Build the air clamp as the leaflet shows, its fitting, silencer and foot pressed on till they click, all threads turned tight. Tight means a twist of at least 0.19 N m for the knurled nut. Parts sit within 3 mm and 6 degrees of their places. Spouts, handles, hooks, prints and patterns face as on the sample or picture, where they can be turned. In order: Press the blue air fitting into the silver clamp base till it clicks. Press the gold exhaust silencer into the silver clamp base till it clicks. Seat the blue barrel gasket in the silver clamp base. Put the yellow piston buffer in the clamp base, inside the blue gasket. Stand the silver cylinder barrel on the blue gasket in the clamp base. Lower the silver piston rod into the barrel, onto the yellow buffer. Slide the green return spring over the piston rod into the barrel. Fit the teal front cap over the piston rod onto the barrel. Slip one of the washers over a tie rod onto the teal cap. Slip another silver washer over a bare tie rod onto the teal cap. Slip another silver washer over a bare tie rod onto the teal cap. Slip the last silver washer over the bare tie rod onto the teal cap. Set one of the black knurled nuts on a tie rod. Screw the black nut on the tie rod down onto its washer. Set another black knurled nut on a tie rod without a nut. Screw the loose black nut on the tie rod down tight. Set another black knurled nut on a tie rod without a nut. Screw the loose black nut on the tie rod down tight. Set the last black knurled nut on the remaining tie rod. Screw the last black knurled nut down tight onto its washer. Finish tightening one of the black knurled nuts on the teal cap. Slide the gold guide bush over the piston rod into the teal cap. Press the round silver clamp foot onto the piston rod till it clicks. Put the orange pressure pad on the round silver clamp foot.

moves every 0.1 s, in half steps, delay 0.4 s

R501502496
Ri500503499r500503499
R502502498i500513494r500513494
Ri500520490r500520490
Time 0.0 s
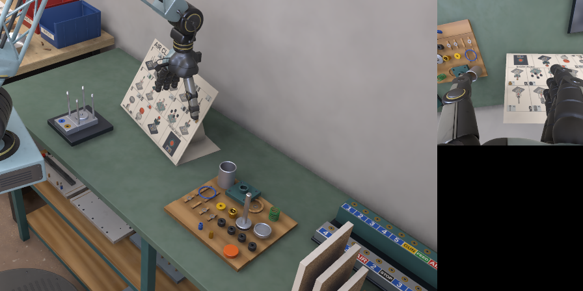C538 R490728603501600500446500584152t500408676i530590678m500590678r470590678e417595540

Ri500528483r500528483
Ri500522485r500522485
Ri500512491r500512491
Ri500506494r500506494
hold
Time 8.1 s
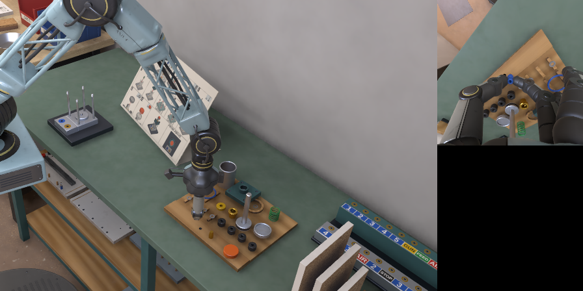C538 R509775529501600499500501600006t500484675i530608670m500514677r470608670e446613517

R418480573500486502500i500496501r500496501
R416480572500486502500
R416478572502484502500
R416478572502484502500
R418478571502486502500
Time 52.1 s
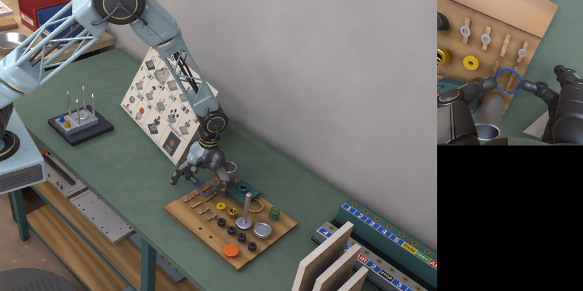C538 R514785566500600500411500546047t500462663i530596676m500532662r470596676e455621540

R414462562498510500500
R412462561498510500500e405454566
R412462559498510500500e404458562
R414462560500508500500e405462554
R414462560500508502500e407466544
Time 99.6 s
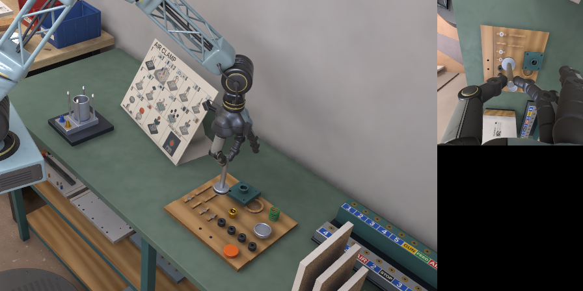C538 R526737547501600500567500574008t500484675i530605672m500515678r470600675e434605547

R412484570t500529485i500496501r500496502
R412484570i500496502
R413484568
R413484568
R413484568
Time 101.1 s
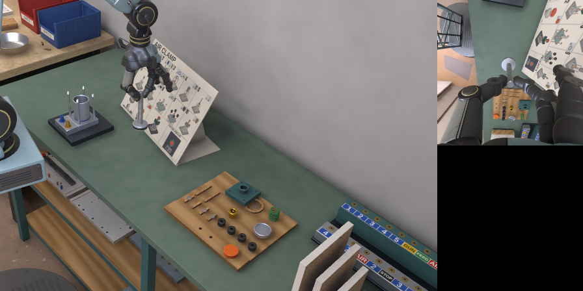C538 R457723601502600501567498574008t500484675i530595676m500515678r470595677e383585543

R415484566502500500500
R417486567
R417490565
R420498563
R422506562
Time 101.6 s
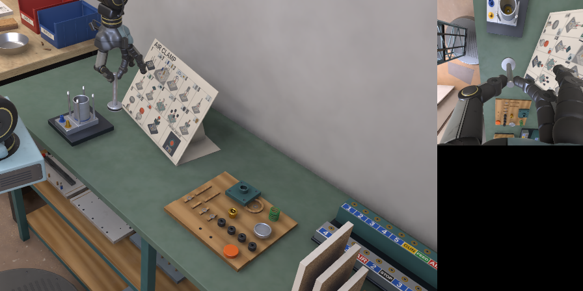C538 R434719619502600501567498574008t500484675i530595676m500515678r470595677e375584540

R427518556
R437530550
R453546537
R473554523
R490548508e513514568
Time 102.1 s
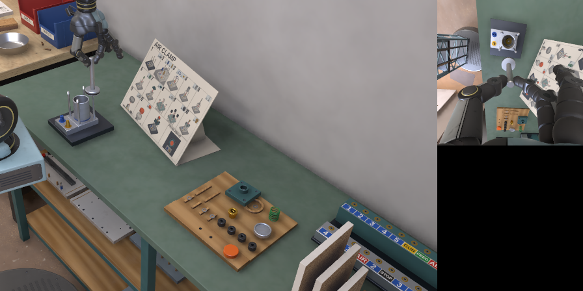C538 R412717636503600501567497574008t500484675i530595676m500515678r470595677e373584542

R500534500
R503516496502500500500m500453469
hold
hold
hold
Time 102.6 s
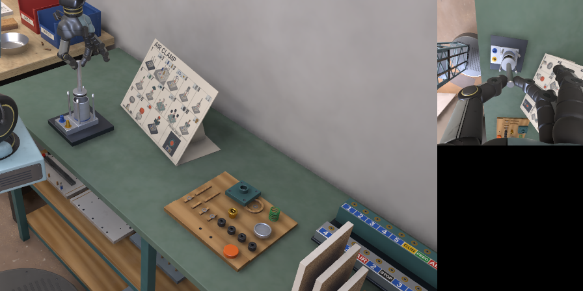C538 R401728645502600501567498574008t500484675i530595676m500515678r470595677e375586552

hold
hold
hold
R505498495
hold
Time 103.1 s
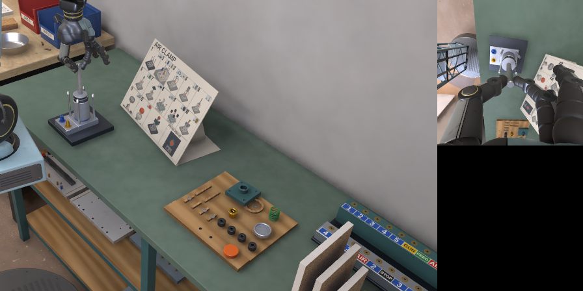C538 R401730645502600502567497574008t500484675i530595677m500515678r470595677e375586553

hold
hold
R500504498504500501500
R499508496506498499500
hold
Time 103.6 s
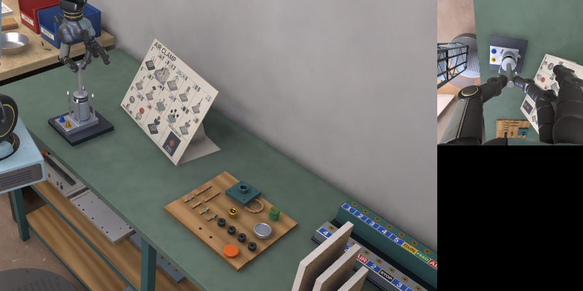C538 R401730645502600502567497574008t500484675i530595677m500515678r470595677e375586553

hold
hold
hold
hold
R502504498
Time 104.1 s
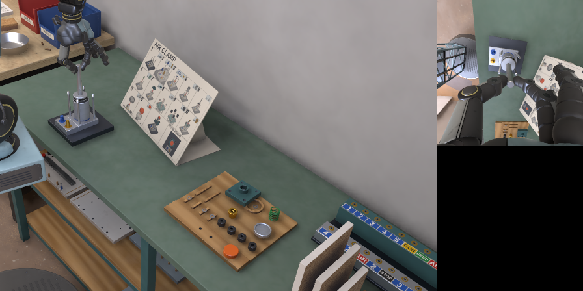C538 R401731644503600505566495575008t500484675i530595677m500515678r470595677e375586552

R504508499500502500500
R504512499
R502512498
R503512496
R503510496
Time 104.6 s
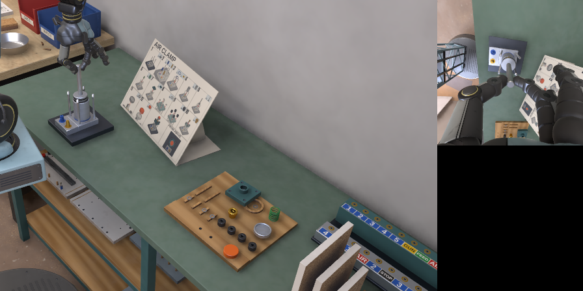C538 R401731645503600505567495574008t500484675i530595677m500515678r470595677e375586552

hold
R503508496
hold
hold
hold
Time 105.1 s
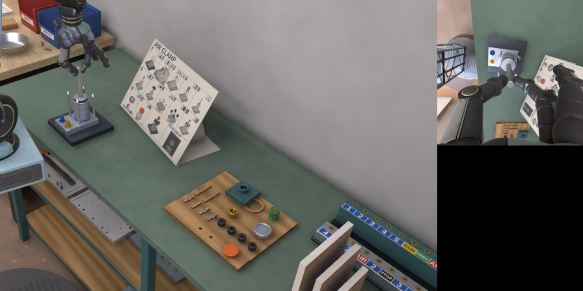C538 R401733645503600505567494574008t500484675i530595677m500515678r470595677e376586554

R505518497
R504530499
R504544499
R503550496
R503554496
R505552497
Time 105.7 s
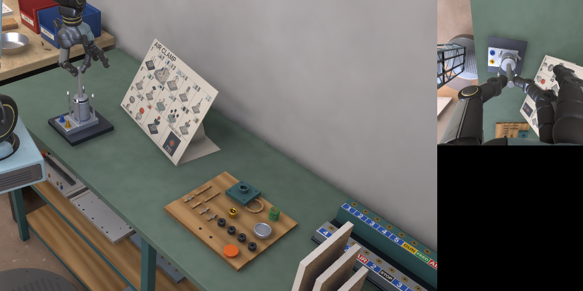C538 R401734645503600505567494574008t500484675i530595677m500515678r470595677e376586554

R505548497
R505540495
R503534495
R503528496
R504522499t500529484m500454471
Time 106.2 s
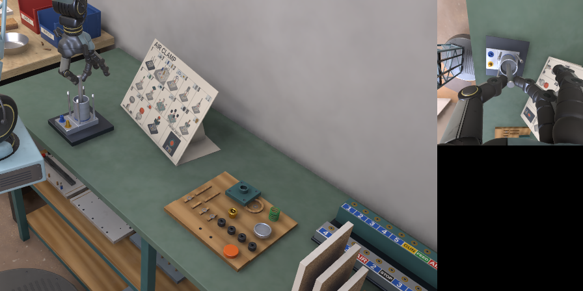C538 R401743645503600505567494574008t500484675i530595677m500515678r470595677e379588561

R505520497
R505514497
R503508496
R505506497
R505502497
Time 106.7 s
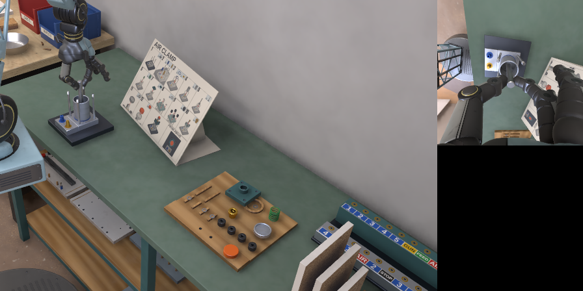C538 R401747645503600505567494574008t500484674i530595677m500516677r470595677e380589565

hold
R502502498
hold
hold
hold
R505504497t500520491i500501499m500458476r500501499
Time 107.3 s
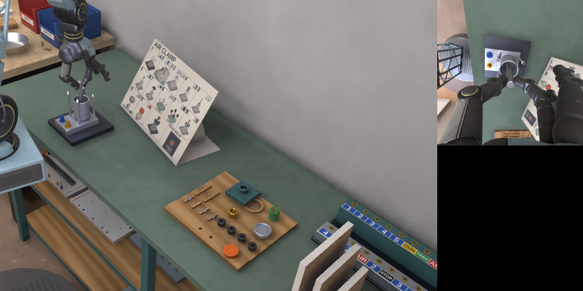C538 R401747645503600505567494574008t500484674i530595677m500515677r470595677e380589564

Rt500503502i500509495m500483495r500509495
Rt500466510i500517491m500521506r500517491
Rt500440507i500521487m500555506r500521487
Rt500435500i500518488m500563503r500518487
R502502498t500455495i500513490m500547498r500513490
Rt500472492i500509492m500532493r500510492
Rt500485494
Rr500502498
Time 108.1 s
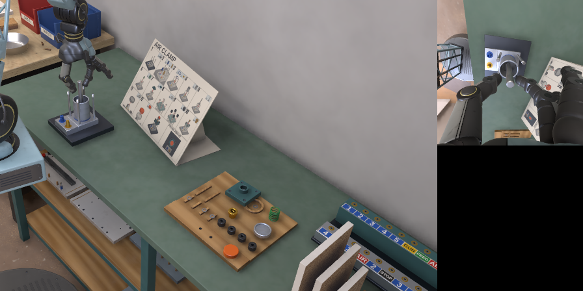C538 R401747644503600505567495574051t500459684i530610668m500533684r470610669e380589564

R502492498t500499498m500500498
R505476497t500504499m500494499
R514456491t500508499m500490499
R528438481500502500500t500509499m500490499
R551434470t500510500m500490500
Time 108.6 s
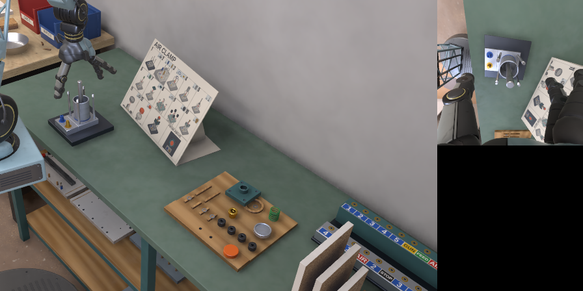C538 R401748645503600505567495574152t500410677i530624657m500589679r470624657e380589564

R572444458500504502500t500508500m500490500
R586460448498506502500t500507500m500489500
R595474444498508502500t500506499m500489500
R598486441498508502500t500507499m500489500
R603494437498508502500t500507500m500489500
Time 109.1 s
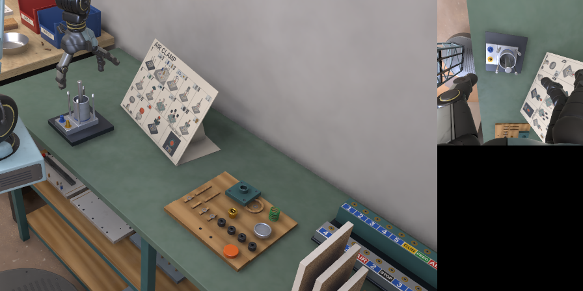C538 R406736642503600505568494573132t500420676i530624657m500576678r470624657e377586554

R605500436498508500500t500508500m500488500
R605502436498508500500t500509500m500488500
R605504438498508500500t500509500m500488497
R605504438498506500500t500509500m500488492
R605504438498506500500t500509500m500489487
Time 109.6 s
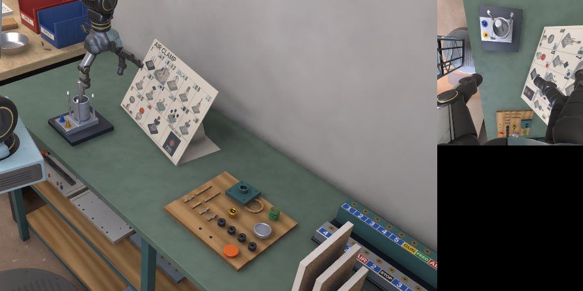C538 R429728628502600504572496569106t500430676i530624657m500560678r470624657e379585547

R605502436500508500500t500509500m500490485
R605504436500508500500t500509500m500490490
R605504436498508500500t500510496m500496495
R603504437498508500500t500511491m500497499
R605504438498508500500t500511486m500496500
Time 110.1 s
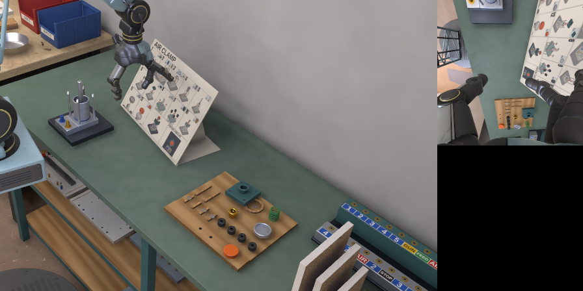C538 R455728612502600503576497565075t500442676i530624657m500540670r470624657e387587548

R605504438498508500500t500511485
R605504436498508500500t500510490
R605504436500508500500t500507497i500500501m500497499e540518523
R603504437500506500500t500504502i500497503m500487494r500496504
R603504437498506500500t500496501i500500501m500501500r500501500
